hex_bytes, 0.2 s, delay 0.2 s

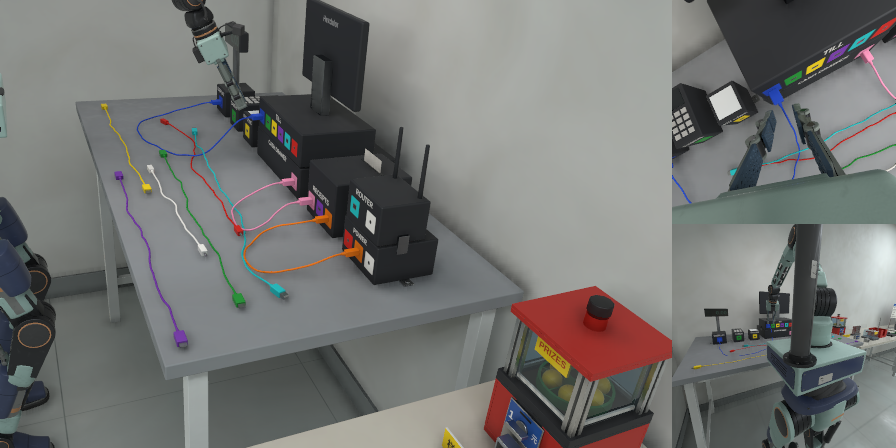R -214 521 1695, 43 90 10, 19 2 -98, 32. Base. Camera 1547, 4 46 89, 100 -8 0

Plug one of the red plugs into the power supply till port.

7668317EC74880A9A3C48800800800
